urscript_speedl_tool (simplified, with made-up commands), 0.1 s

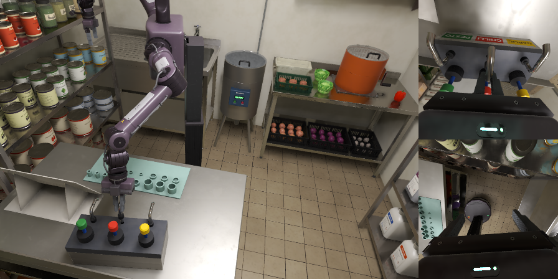R -655 605 1638, 0 100 0, -9 0 100, 110. L -294 884 650, -1 94 -34, 100 -1 -4, 12. Base. Camera 1109, 4 63 78, 100 -6 0

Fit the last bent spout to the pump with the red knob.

right: speedl(in_tool([0.000, 0.000, 0.000, 0.00, 0.00, 0.00]), a=5)
right: rq_move(0)
left: speedl(in_tool([0.011, -0.004, 0.041, 0.00, 0.00, 0.00]), a=5)
left: rq_move(237)
set_base([0.000, 0.000, 0.00])
